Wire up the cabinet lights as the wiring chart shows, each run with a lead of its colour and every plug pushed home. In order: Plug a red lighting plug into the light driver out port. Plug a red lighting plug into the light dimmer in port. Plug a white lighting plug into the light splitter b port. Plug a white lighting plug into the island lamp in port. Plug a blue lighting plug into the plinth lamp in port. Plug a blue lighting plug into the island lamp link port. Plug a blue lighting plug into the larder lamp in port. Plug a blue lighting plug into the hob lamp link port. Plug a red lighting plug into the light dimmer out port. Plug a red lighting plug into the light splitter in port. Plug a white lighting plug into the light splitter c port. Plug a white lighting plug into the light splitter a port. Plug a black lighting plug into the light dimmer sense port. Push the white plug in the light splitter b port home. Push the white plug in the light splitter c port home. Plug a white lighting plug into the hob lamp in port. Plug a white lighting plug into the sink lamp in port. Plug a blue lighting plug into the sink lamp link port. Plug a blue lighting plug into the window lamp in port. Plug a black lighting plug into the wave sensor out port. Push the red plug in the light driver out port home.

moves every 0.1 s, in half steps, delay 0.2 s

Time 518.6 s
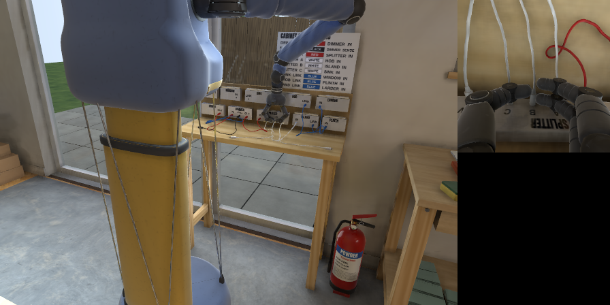C522 R570623675502599513409497540007t500485659i515514660m485514660e624479593

hold
Rt500505500i500495500m500494500
R498502499
R498502499502500501500t500505500i500495500
Rt500500499i500500499m500498499
Rt500502498i500499499m500497498
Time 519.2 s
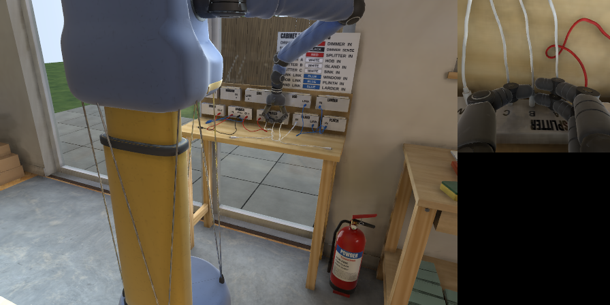C522 R570623675502599514409496540001t500487660i515510660m485512662e624479593

Rt500504496i500498498m500495496
Rt500506496i500496498m500494496
hold
Rm500493497
hold
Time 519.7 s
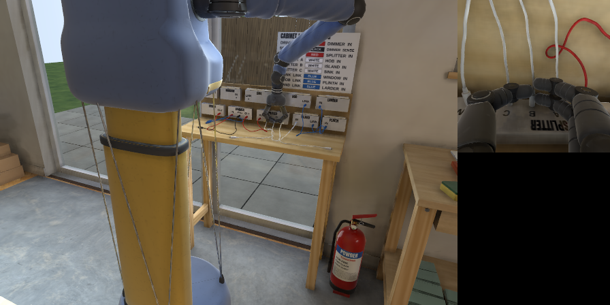C522 R570623675502599514408496540000t500488659i515507658m485512661e625479592

R499500502498500499500
R501500503t500506497i500499500
R501500505
R501500505
R501500505
R503500506e497496505
